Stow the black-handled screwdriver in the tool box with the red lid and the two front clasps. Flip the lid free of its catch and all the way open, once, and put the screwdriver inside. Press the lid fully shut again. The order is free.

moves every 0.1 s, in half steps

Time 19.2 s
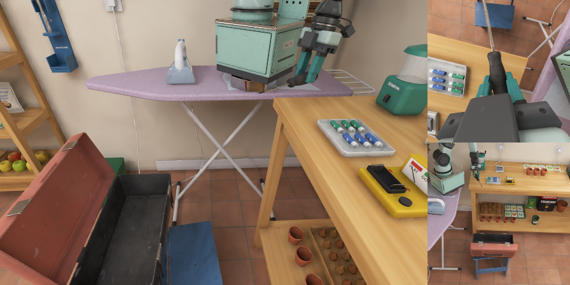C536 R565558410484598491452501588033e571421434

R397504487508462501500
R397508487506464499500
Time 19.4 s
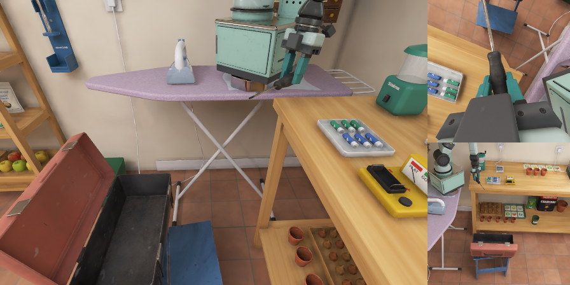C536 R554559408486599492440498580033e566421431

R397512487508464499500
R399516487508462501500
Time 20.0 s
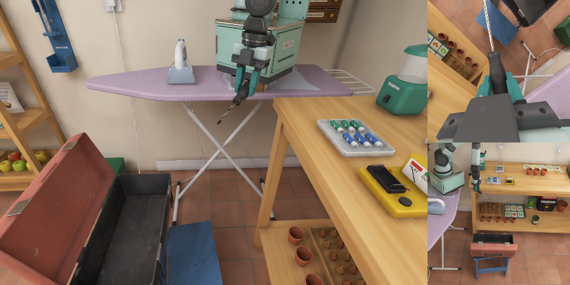C536 R521567404490599495412494548033e555431416

R399544487506464505500e477570438
R399548485505464507500e477580438
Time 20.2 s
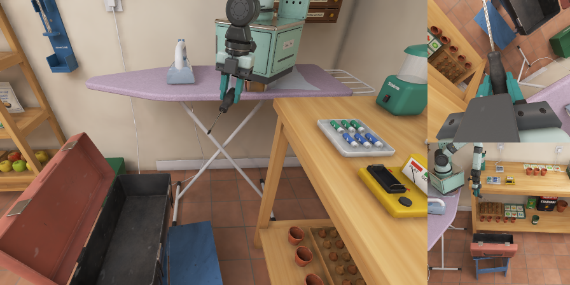C536 R510572403489599496407491535033e552438409

R403552485505464507500e475586442
R403556487503466506500e469590447
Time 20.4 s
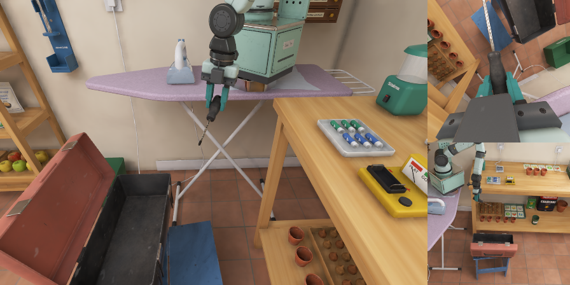C536 R500578401488599497403489522033e549447403

R407560488503468506500e462592452
R409564488503468506500e457594458
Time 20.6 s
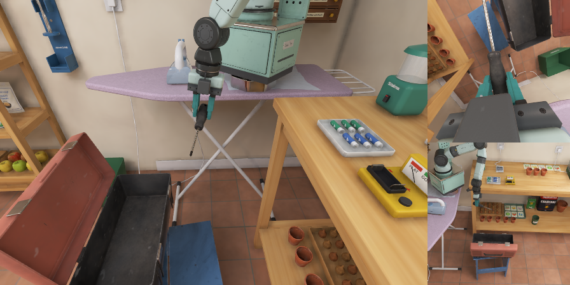C536 R490585400486599497401487510033e544457397

R413566488503468506500e457594466
R411568488503468506500e452596474
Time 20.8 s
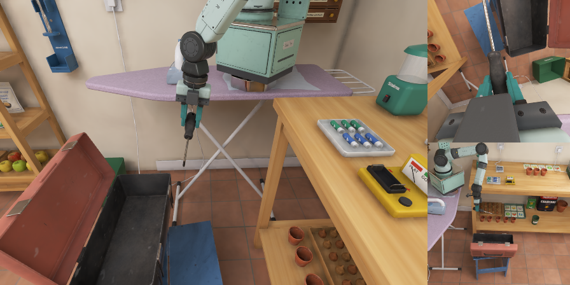C536 R480592399485599497401485498033e539467394

R413568486503468506500e449594482
R413570486501468506500e447594487
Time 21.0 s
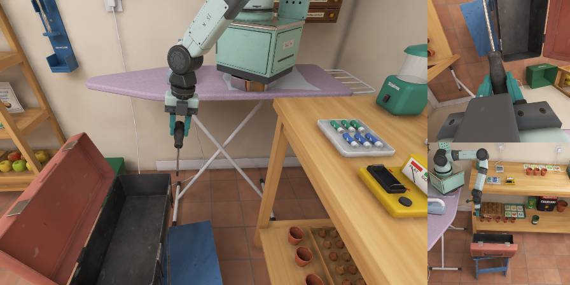C536 R471600398483599496403483486033e534477392

R415572487501470506500e444594495
R415572487503470506500e442592503
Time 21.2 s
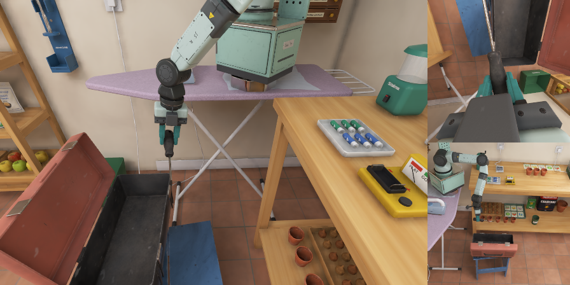C536 R461608397482598496405481474033e528487391

R415572487503470506500e441588509
R413570486501470506500e438588517
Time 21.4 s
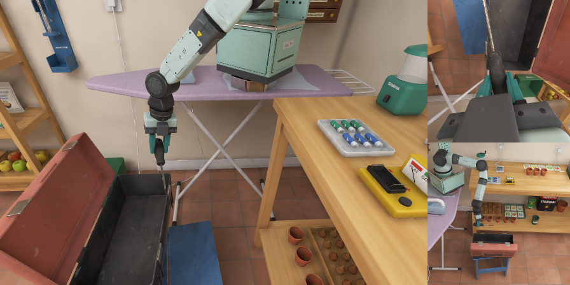C536 R452616395481598495409480463033e522496392

R411572486501468506500e436588524
R421564485501472506500e439578529
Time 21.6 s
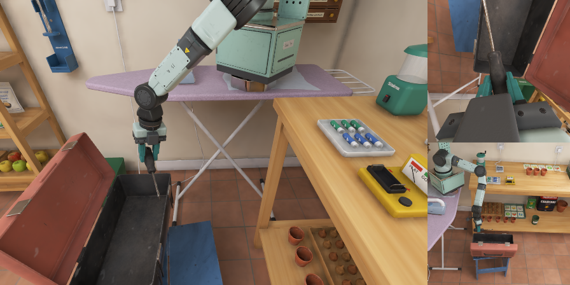C536 R443623394480598494414480453033e514506394

R453540490502482504500
R482514494
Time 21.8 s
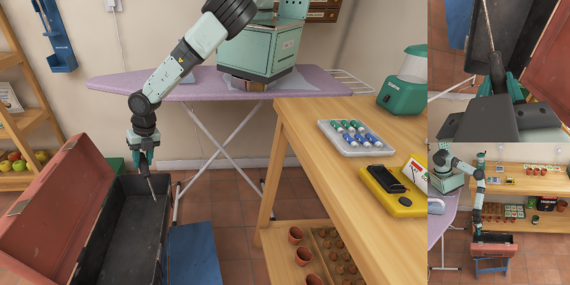C536 R439627393479598494417479448033e510512397

hold
hold
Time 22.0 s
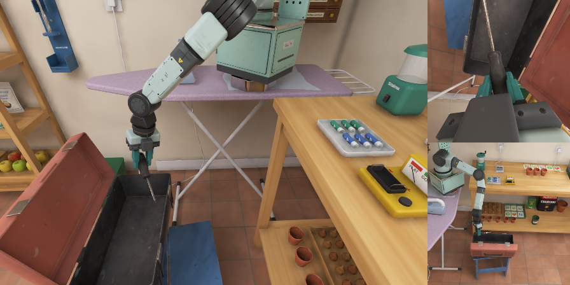C536 R439627393479598494417479448033e510512397

hold
hold
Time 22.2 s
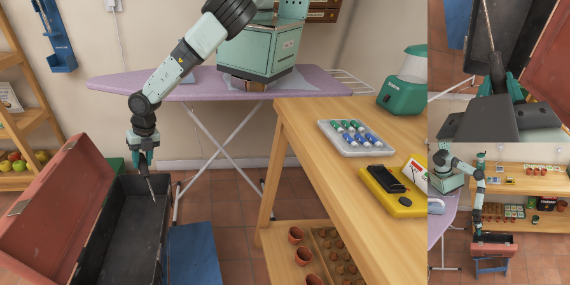C536 R439627393479597494417479448033e510512397

R500498498
hold
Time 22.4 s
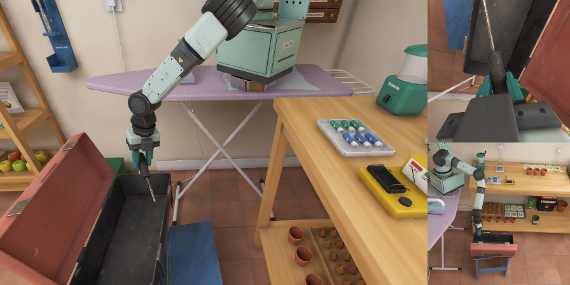C536 R439626393479597494417478448033e510512397

hold
hold
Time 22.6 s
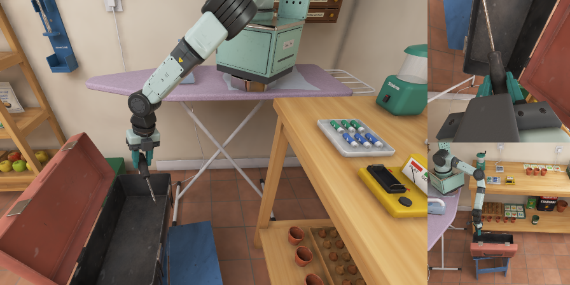C536 R439626393479597494417478448033e510512397

R498544500498504500500
R498590502498506500500
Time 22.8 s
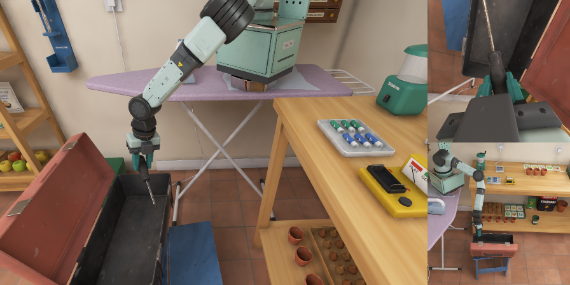C536 R439633393479598494416479450033e509514398

R501612506498506500500
R500608502498504502500e468582547
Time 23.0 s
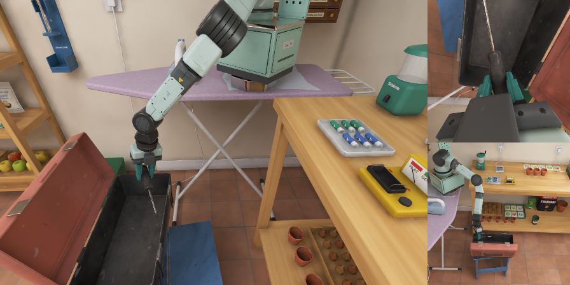C536 R439644393479597494415478451033e506523402

R500612502e461584559
R500606500e462586567
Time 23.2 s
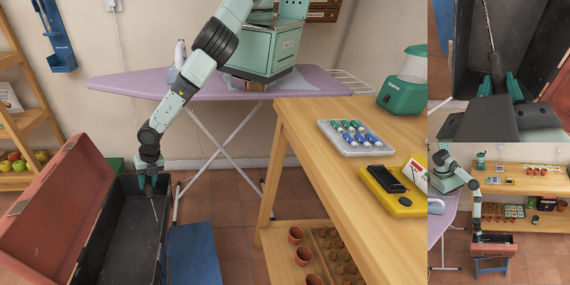C536 R439656394478597494415478452033e502533408

R502574498e465560557
R502546502498502500500e460528543
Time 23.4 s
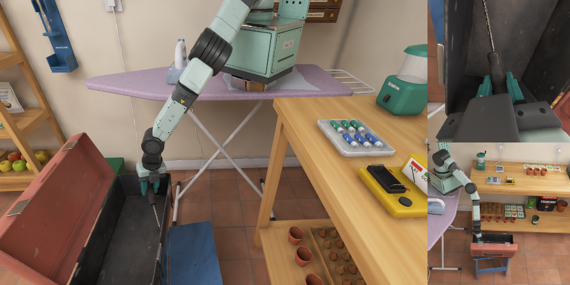C536 R439663394478597494415478452033e498540414

R500532500e452510538
R502524502500500498500e455508536
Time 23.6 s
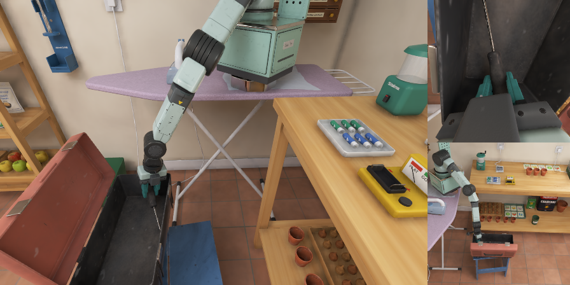C536 R439666394478597494415478453033e494541418

R498516498500500500537e459504533
R496508496498498502500e472502524
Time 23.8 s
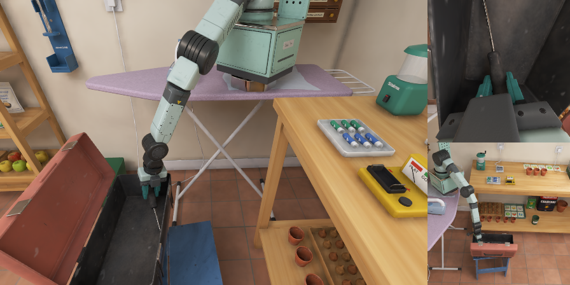C536 R439668394478597494415478453033e489542422

hold
hold
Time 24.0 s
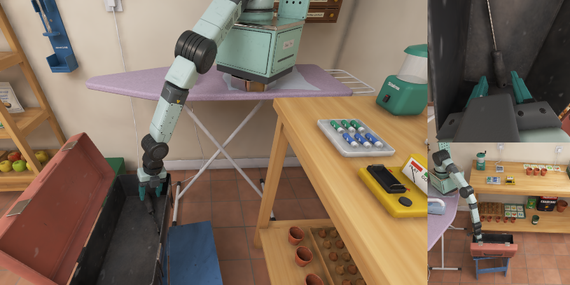C536 R439668393478597493415477452059e488542423

hold
R500500500
